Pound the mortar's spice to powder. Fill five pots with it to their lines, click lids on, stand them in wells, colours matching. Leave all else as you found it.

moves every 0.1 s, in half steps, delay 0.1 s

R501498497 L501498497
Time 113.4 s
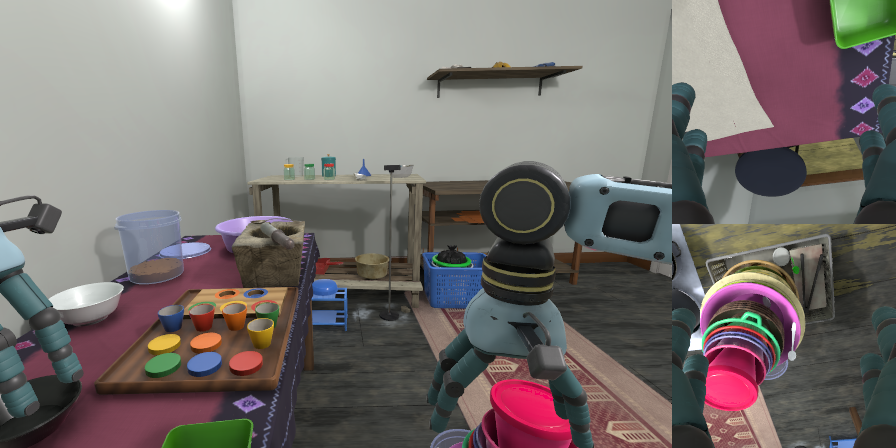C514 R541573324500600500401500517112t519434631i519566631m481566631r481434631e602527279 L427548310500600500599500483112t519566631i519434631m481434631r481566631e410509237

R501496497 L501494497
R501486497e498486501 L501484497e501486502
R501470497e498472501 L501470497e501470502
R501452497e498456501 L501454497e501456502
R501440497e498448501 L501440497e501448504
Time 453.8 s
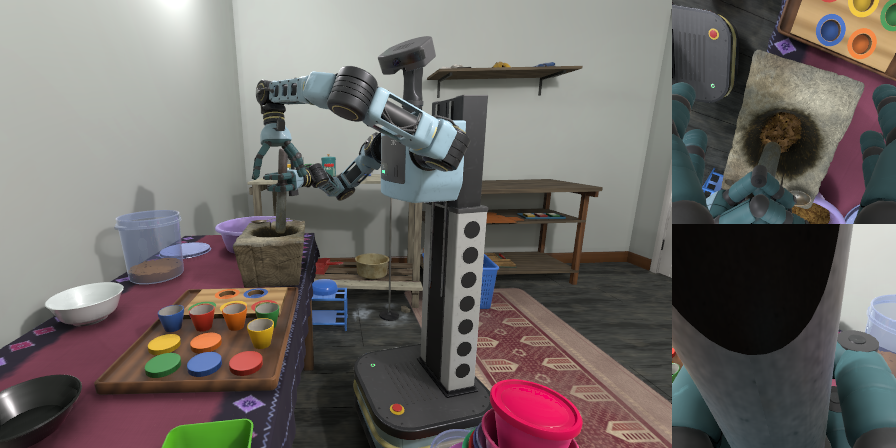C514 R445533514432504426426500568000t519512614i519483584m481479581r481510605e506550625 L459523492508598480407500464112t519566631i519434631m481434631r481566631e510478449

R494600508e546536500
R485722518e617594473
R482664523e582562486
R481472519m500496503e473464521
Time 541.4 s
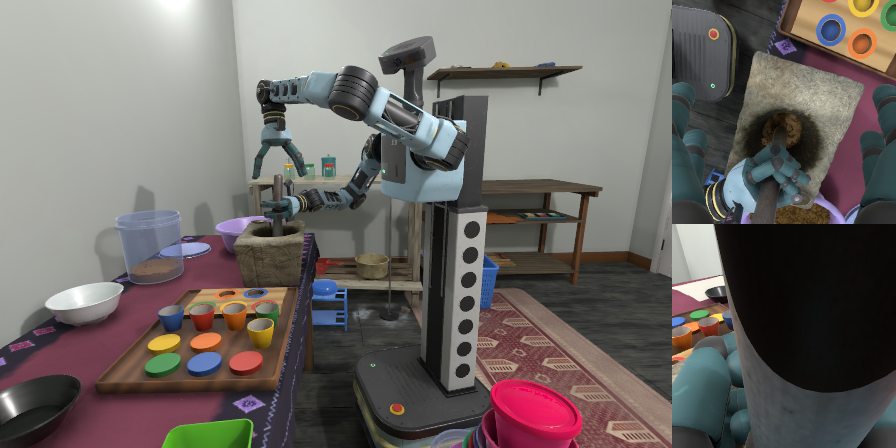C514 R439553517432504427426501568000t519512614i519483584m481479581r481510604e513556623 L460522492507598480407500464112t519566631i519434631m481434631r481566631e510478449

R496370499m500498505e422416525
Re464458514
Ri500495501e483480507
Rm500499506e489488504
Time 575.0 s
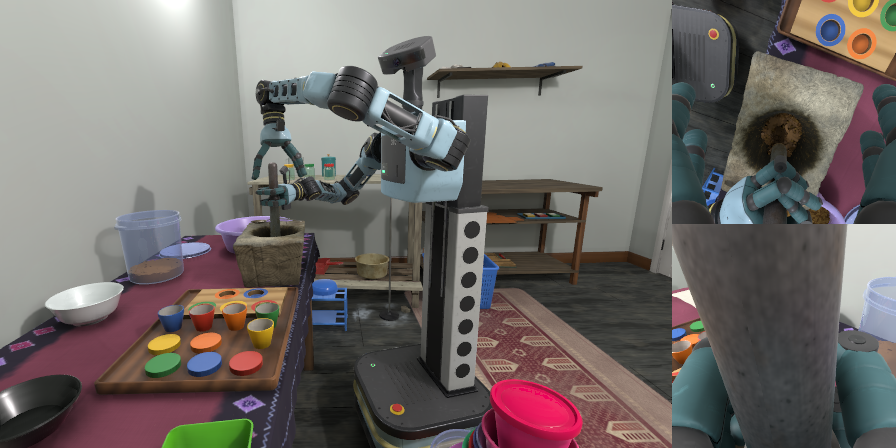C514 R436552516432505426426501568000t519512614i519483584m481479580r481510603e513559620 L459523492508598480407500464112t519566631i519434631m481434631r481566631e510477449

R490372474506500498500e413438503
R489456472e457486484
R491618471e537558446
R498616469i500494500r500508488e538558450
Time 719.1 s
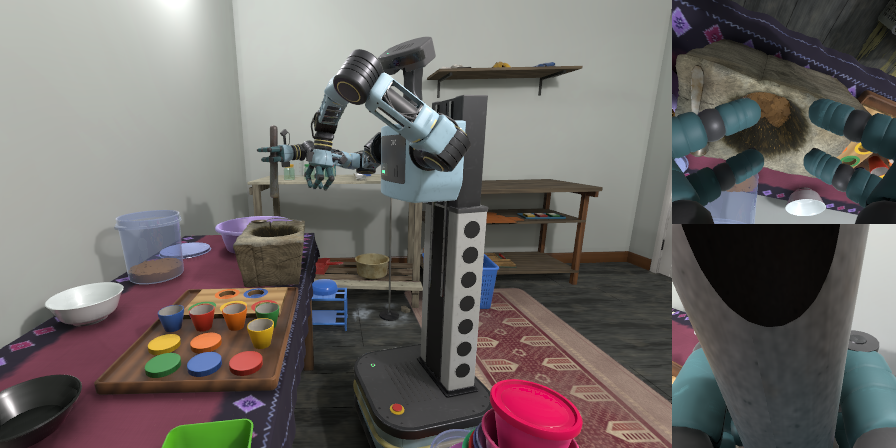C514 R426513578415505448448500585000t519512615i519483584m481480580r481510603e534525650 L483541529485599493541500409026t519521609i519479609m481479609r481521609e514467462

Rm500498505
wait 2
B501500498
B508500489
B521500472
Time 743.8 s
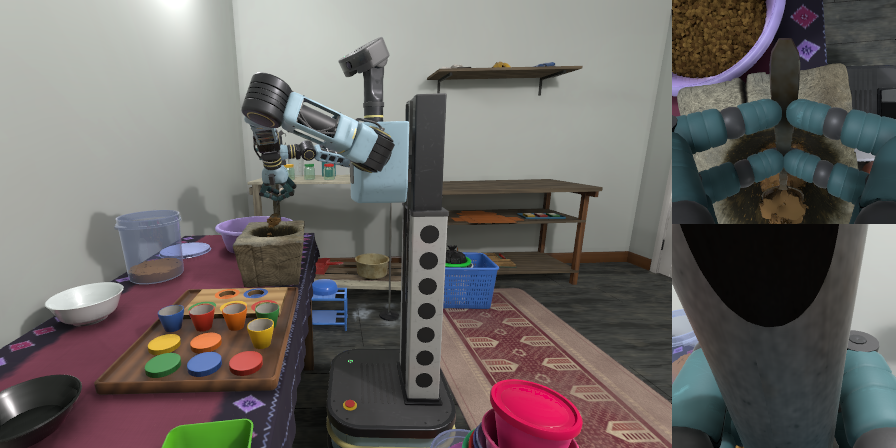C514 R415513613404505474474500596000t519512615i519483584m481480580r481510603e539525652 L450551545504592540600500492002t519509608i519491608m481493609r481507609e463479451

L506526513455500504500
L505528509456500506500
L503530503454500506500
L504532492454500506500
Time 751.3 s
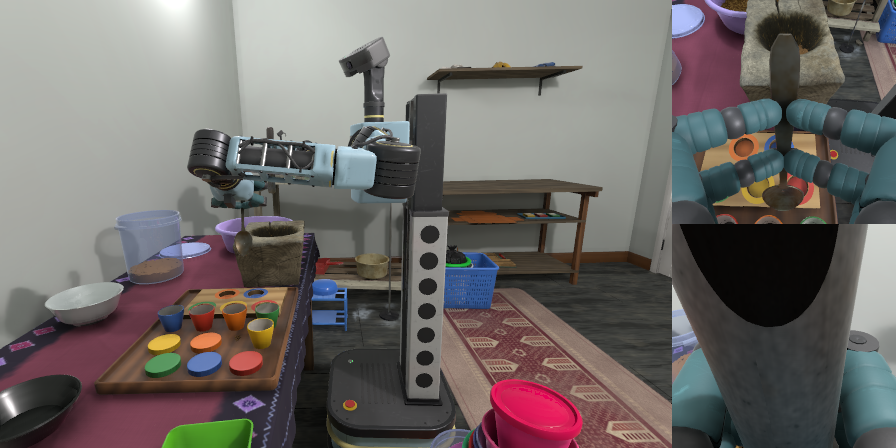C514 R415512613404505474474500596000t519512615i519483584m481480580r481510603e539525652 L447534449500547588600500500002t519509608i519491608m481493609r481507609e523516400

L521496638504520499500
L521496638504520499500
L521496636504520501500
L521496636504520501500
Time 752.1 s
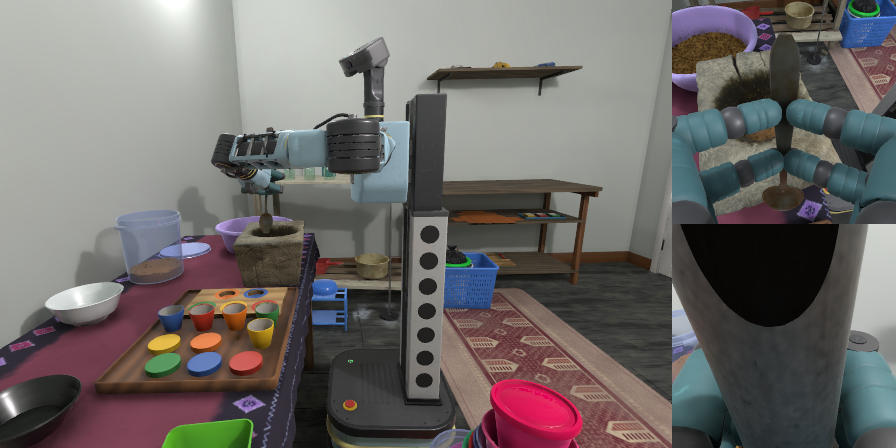C514 R415512613404505474474500596000t519512615i519483584m481480580r481510603e539525652 L453533494521545587597499476002t519509608i519491608m481493609r481507609e502503403

L521498638504520501500e390488550
L519496639504518501500e389502559
L521496638504518501500e387520572
L519500639506518500500e391536579
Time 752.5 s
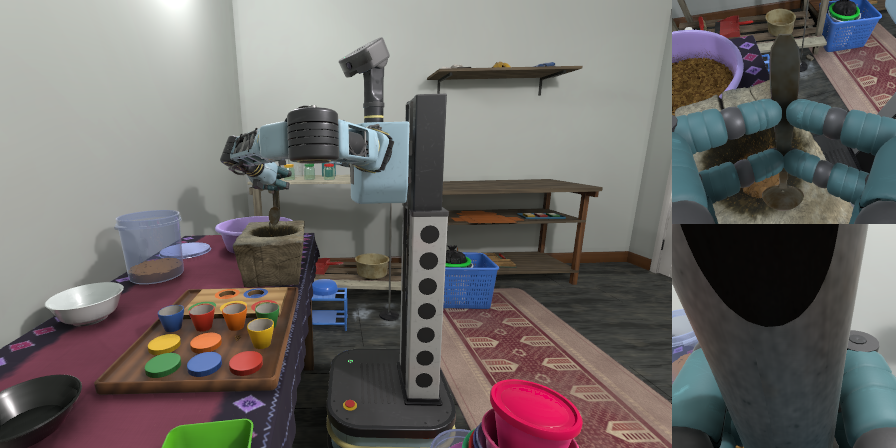C514 R415512613404505474474500596000t519512615i519483584m481480580r481510603e539525652 L455532517531544584594499465002t519509608i519491608m481493609r481507609e483502412

L519510630508518498500e396552588
L509542600511516496500e424582577
L501578563515512495500e457608556
L498610526517506494500e488614533
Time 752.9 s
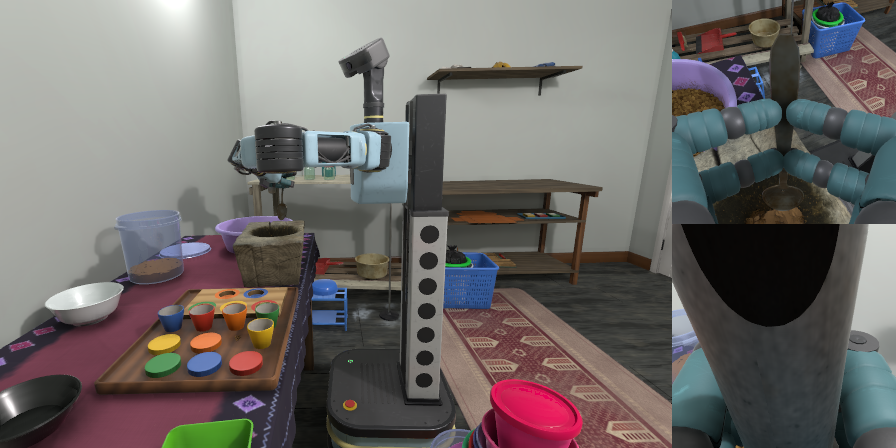C514 R415512613404505474474500596000t519512615i519483584m481480580r481510603e539525652 L457536537541541582589500455002t519509608i519491608m481493609r481507609e470513425

L499626504513502496500e504598520
L501620496502500499500e504562513
L503604495487498506500
L504580501473498515500
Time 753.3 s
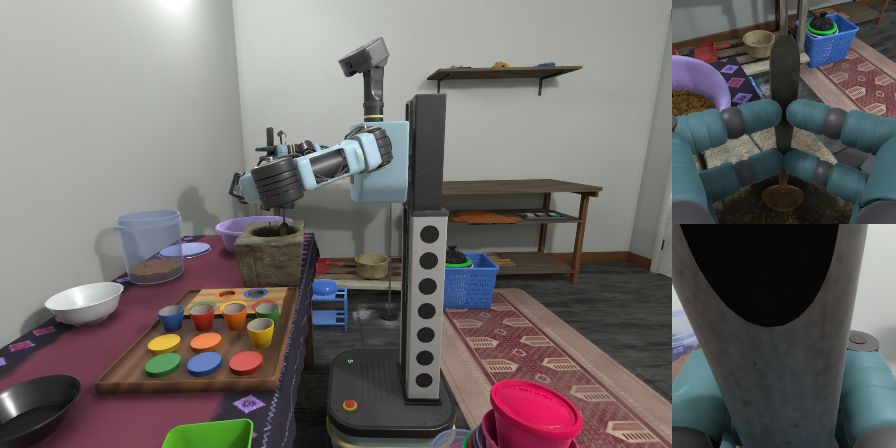C514 R415512613404505474474500596000t519512615i519483584m481480580r481510603e539525652 L456555539544535583588500453002t519509608i519491608m481493609r481507609e470525427

L509558508464500520500
L510546511461500521500
L510540511459500522500
L509536508457500524500
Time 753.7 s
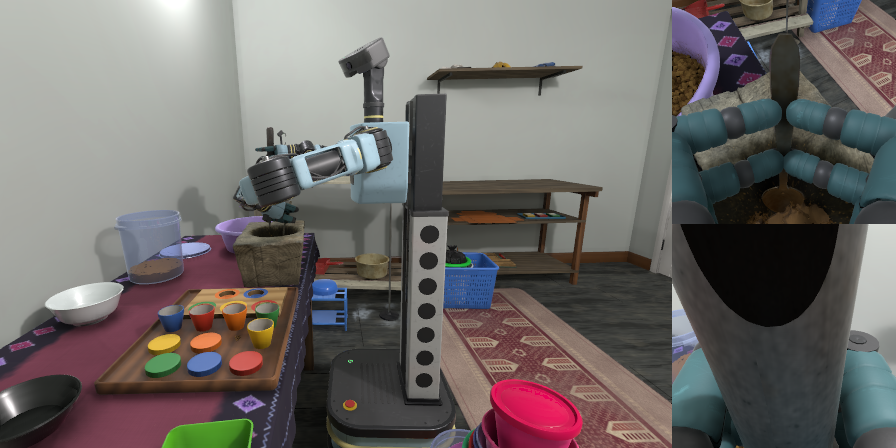C514 R415512613404505474474500596000t519512615i519483584m481480580r481510603e539525652 L457566541539555574589500453002t519509609i519491609m481493608r481507608e466520431

L506532504457500524500
L503526497457500524500
L499518492457500524500e476430550
L498508488457500524500e477428552
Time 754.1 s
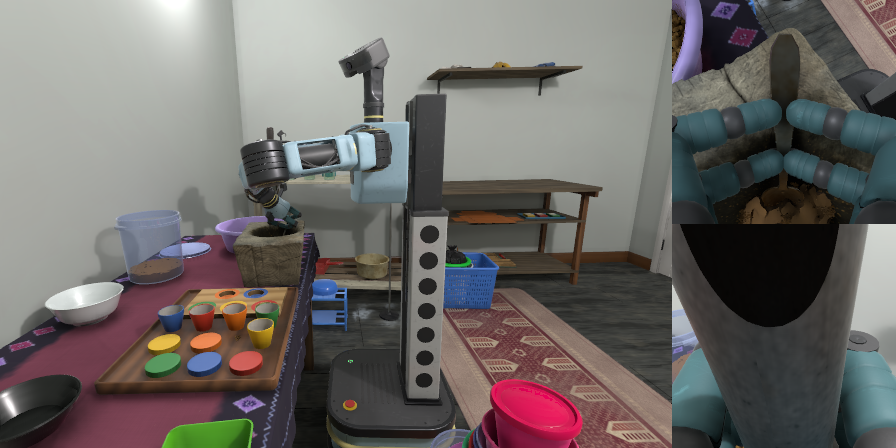C514 R415512613404505474474500596000t519512615i519483584m481480580r481510603e539525652 L458573541531576558588500453002t519509608i519491608m481493609r481507608e461510438

L496500487457500524500e480426555
L496496489457498522500e483434558
L497494490457498524500e486434568
L499494490457500524500e490438573
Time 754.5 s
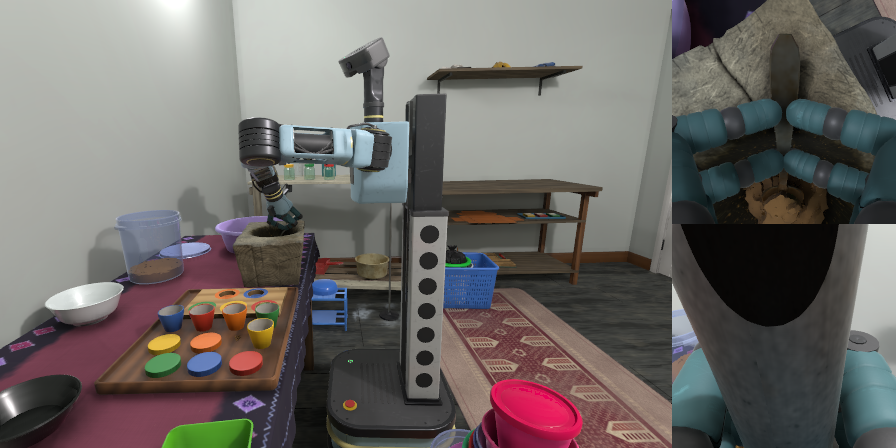C514 R415512613404505474474500596000t519512615i519483584m481480580r481510603e539525652 L456574539520591537589500454002t519509608i519491608m481493609r481507609e458499448

L499494490457500524500e493442576
L499492490457500522500e497448581
L499488492457500522500
L503480497457500524500
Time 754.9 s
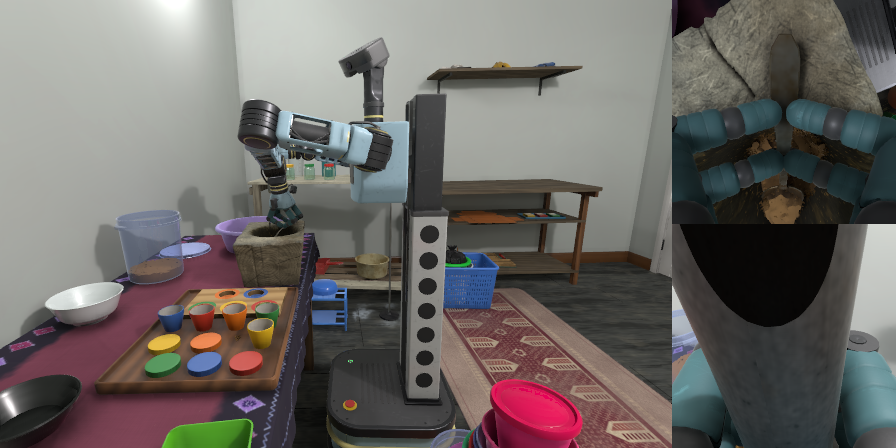C514 R415512613404505474474500596000t519512615i519483584m481480580r481510603e539525652 L455573537507599514589500454002t519509608i519491608m481493609r481507609e457489460

L508470504457500524500
L513456513462500520500
L514448518468500517500
L513456515478500511500
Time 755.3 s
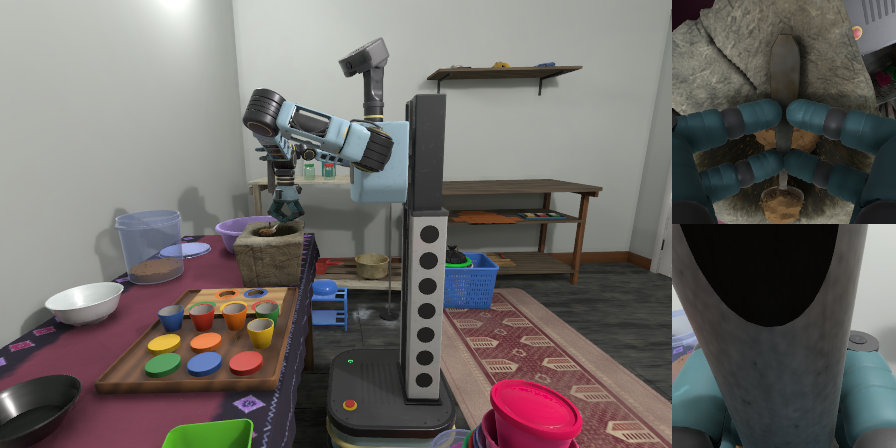C514 R415512613404505474474500596000t519512615i519483584m481480580r481510603e539525652 L456568538495599491589500454002t519509608i519491608m481493609r481507609e459482474

hold
hold
hold
hold
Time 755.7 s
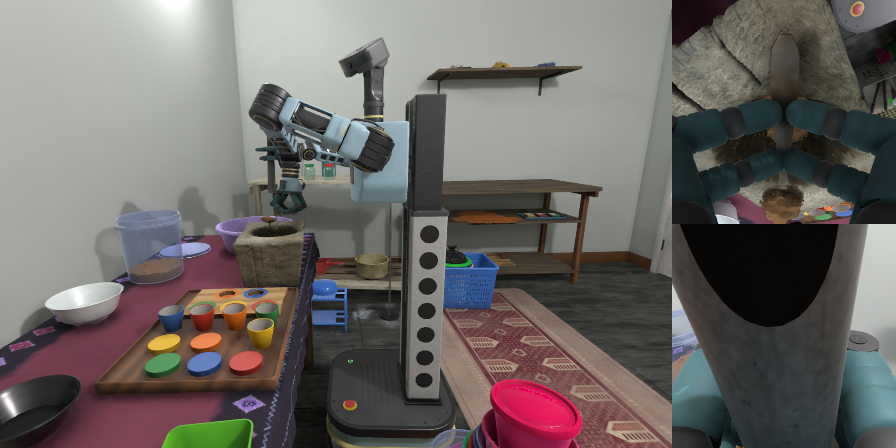C514 R415512613404505474474500596000t519512615i519483584m481480580r481510603e539525652 L457564540491598483589500454002t519509608i519491608m481493609r481507609e460481477

hold
hold
hold
hold
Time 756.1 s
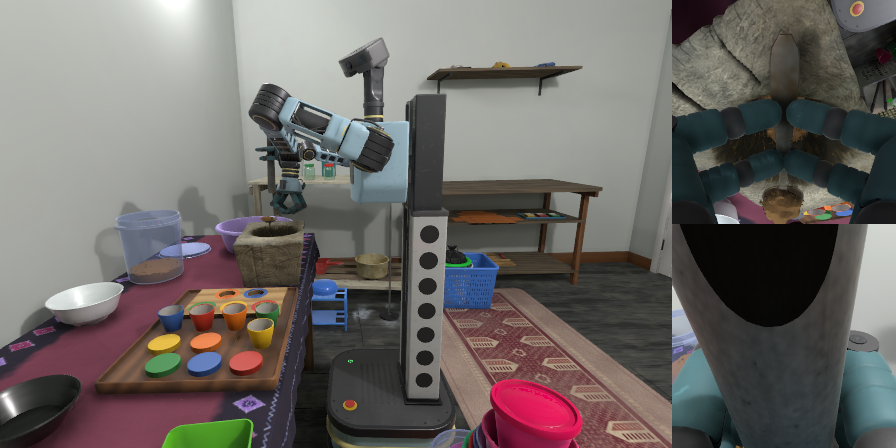C514 R415512613404505474474500596000t519512615i519483584m481480580r481510603e539525652 L457564540492598483589500454002t519509608i519491608m481493609r481507609e460481477

hold
L475498468501490502500
L445498440501478502500e497498451
L419498413500470500500e496500430
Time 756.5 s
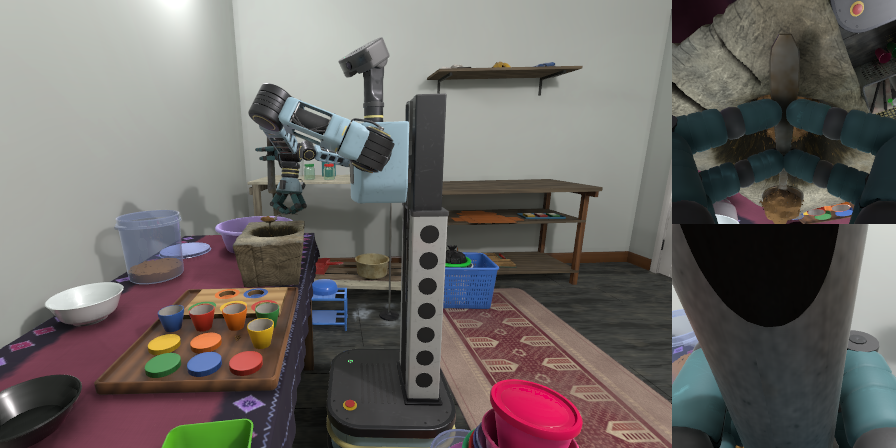C514 R415512613404505474474500596000t519512615i519483584m481480580r481510603e539525652 L455564538492598483590500456002t519509608i519491608m481493609r481507609e460481474

L407500402500464500500e497504425
L402500397500464500500e498510427
L402500397500462500500e499512433
L401500395498462501500e502514441
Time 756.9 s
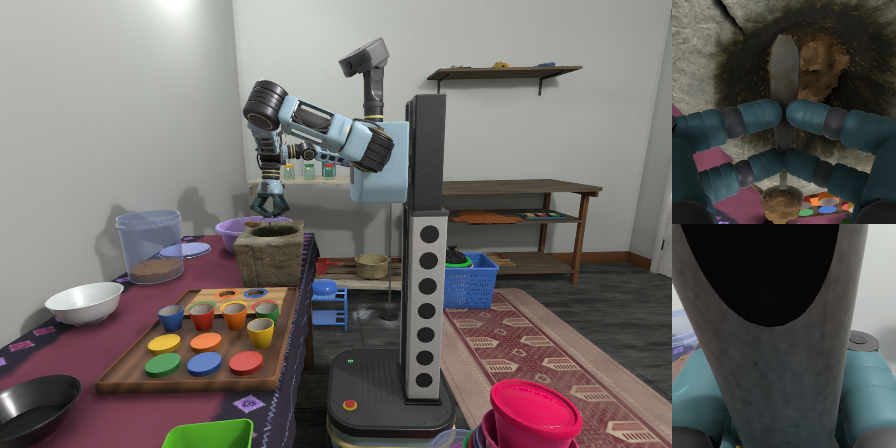C514 R415512613404505474474500596000t519512615i519483584m481480580r481510603e539525652 L439564522496598483597500475002t519509608i519491608m481493609r481507609e459481461

L401500395499462503500e502516449
L401500395499462503500e500520456
L401500395499462503500e499522465
L401500393498462501500e498524473
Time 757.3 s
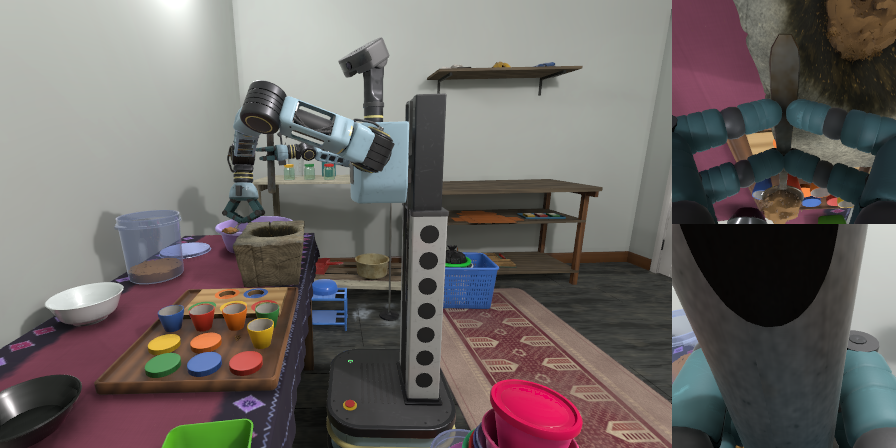C514 R415512613404505474474500596000t519512615i519483584m481480580r481510603e539525652 L423564506500598482600500496002t519509608i519491608m481493609r481507609e460484452

L399500396499462503500e494528483
L399500396499462503500e491534492
L401500395499462503500e489536504
L406506392501464502500e485548505
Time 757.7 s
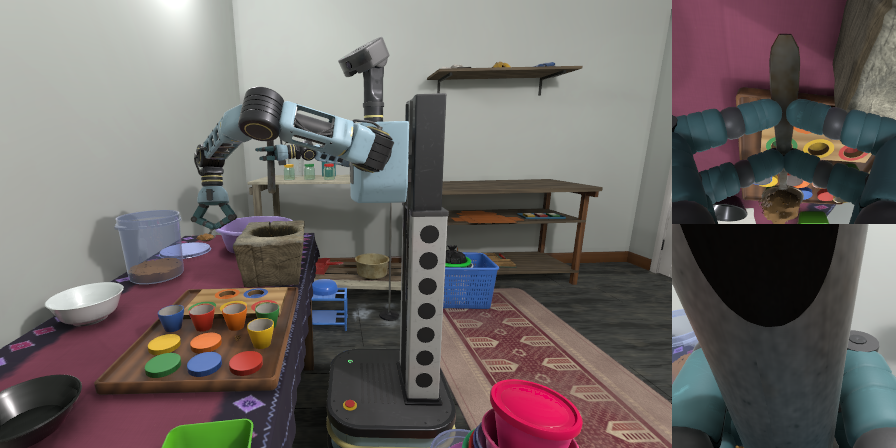C514 R415512613404505474474500596000t519512615i519483584m481480580r481510603e540525652 L406565489504598482598499518002t519509608i519491608m481493609r481507609e459489450

L414516389501466504500e483558506
L432534385504470505500
L454554383508474506500
L481570388511482507500
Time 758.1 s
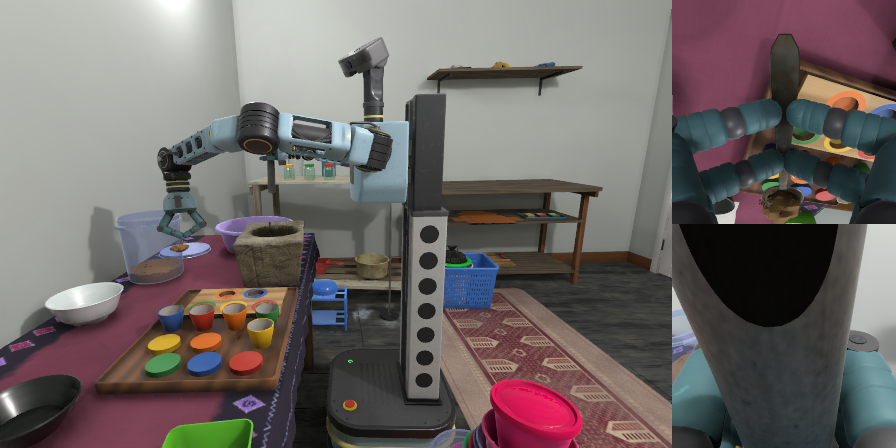C514 R415512613404505474474500596000t519512615i519483584m481480580r481510603e540525652 L392568471507599485593499537002t519509608i519491608m481493609r481507609e457498448

L504576400513488508500
L515562424520494510500
L521538447528498514500
L517508467535500518500
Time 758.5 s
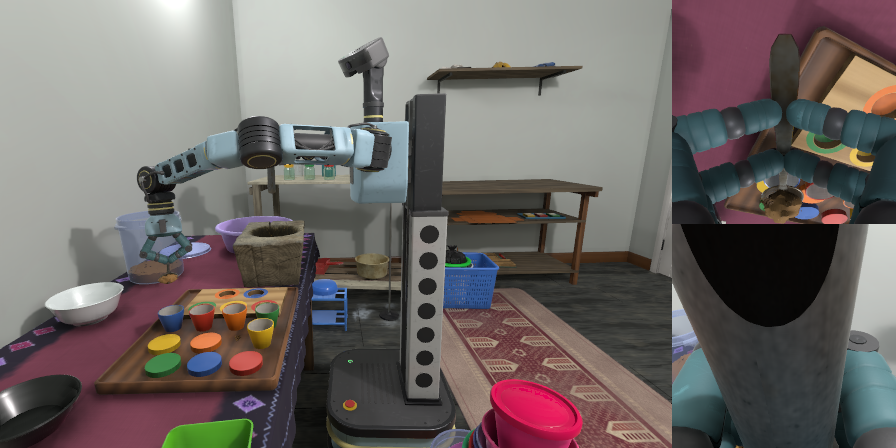C514 R415512613404505474474500596000t519512615i519483584m481480580r481510603e540525652 L391580456503600494590499543002t519509608i519491608m481493609r481507609e462504437

L512488479540500521500e546498426
L511472482543500522500
L510464480545500521500
L512460477547500521500
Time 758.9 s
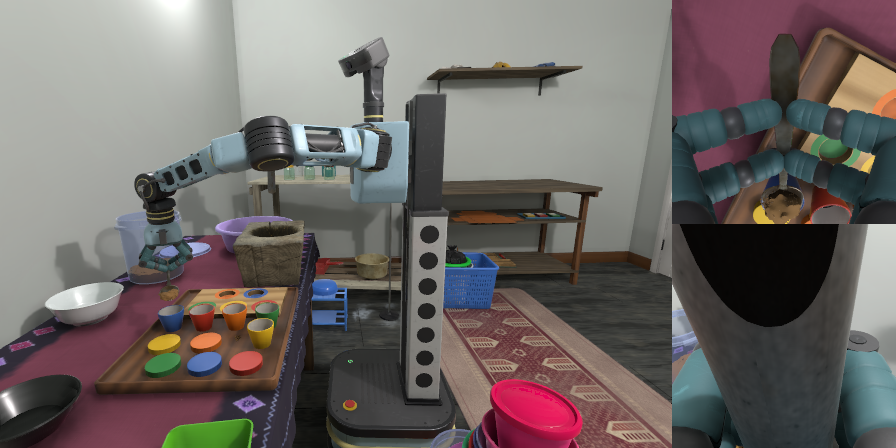C514 R415512613404505474474500596000t519512615i519483584m481480580r481510603e540525652 L392578453492598516590500543002t519509608i519491608m481493609r481507609e470503424

L513460475547500521500
L513460475547500521500
L515460474545500523500
L517464469545500523500
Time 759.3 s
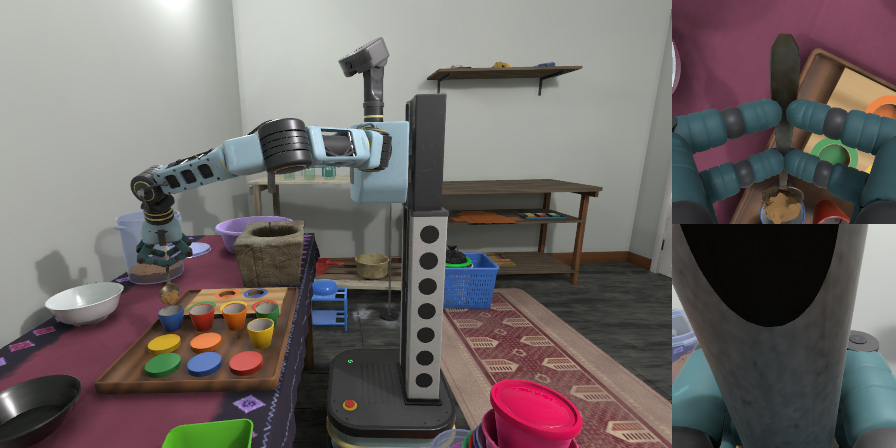C514 R415512613404505474474500596000t519512615i519483584m481480580r481510603e540525652 L394572450481589541590500543002t519509608i519491608m481493609r481507609e480506414

L522468464547500521500
L522470457547500521500
L523470455547500521500
L523472455545500521500
